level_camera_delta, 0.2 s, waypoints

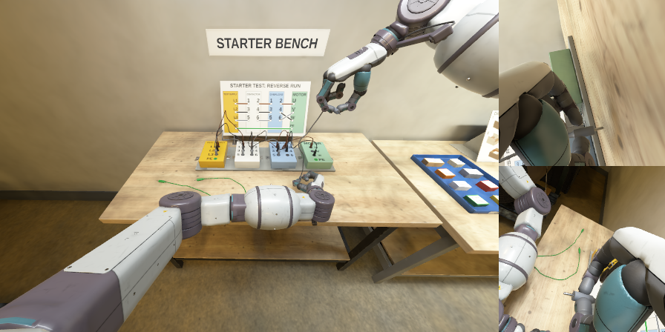R 249 219 470, -1 100 -7, -99 0 12, 0, tips 25 44 133, 28 70 135, 9 56 79. L 242 589 547, -45 42 79, -85 5 -52, 8, tips 24 -38 133, 26 -78 135, 9 -55 93. Base. Head 0 43. Camera 623, 0 68 73, 100 0 0

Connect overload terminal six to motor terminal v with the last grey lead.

R500500500t501509496i501491495m500500500 L497502506500500500501t500500500i500500500m500501499 B500500500 E501500
